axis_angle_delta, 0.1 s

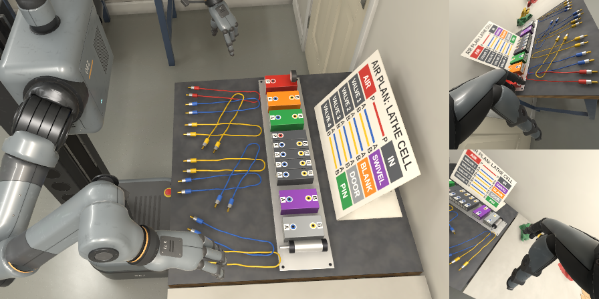R 355 -491 365, 0 0 -100, 100 0 0, 96, tips 17 -13 122, 29 106 123, 6 107 125, -18 107 121. L 443 354 131, 3 3 -100, -59 81 1, 71, tips 17 13 122, 29 -105 123, 6 -44 75, -13 -40 67. Base. Camera 452 -737 1137, -2 54 -84, 100 -4 -5

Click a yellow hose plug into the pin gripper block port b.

left position: -0.4 0.0 0.6; rotation: -0.62 0.71 -0.33 1.5; gripper: 7.1; thumb: 0.0 0.0 0.0; index: 0.0 0.0 0.0; middle: 0.0 0.0 0.0; ring: 0.0 0.0 0.0
base: 0.0 0.0 0.0
